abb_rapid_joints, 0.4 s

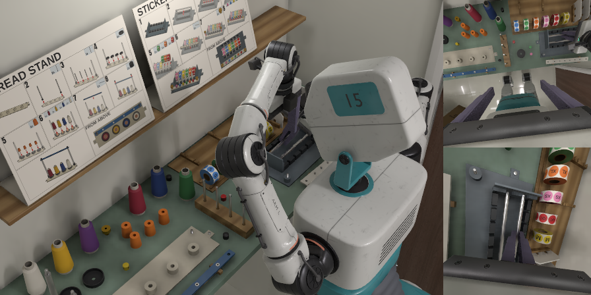R joints 85 74 -84 117 -107 76 -45, 487 -346 39, 39 -1 -92, 92 0 39, 9. L joints 152 5 -103 80 -29 98 -109, 304 -26 345, 0 0 -100, 0 -100 0, 128. Torso joints 270. Base. Camera -378 977 1382, 49 -57 -66, -77 -64 -2
T_ROB_R: MoveAbsJ [84.9,74.0,-83.6,117.3,-107.0,75.9,-44.7], vmax, fine, tool0;
T_ROB_R: g_MoveTo 8.5;
T_ROB_L: MoveAbsJ [151.9,5.5,-102.7,79.7,-28.9,97.6,-108.6], vmax, fine, tool0;
T_ROB_L: g_MoveTo 128.0;
Set_torso [270.2];
Set_base [0.0,0.0,0.0];

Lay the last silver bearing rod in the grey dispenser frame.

T_ROB_R: MoveAbsJ [83.8,74.2,-84.1,117.3,-107.9,74.5,-44.4], vmax, fine, tool0;
T_ROB_R: g_MoveTo 0.0;
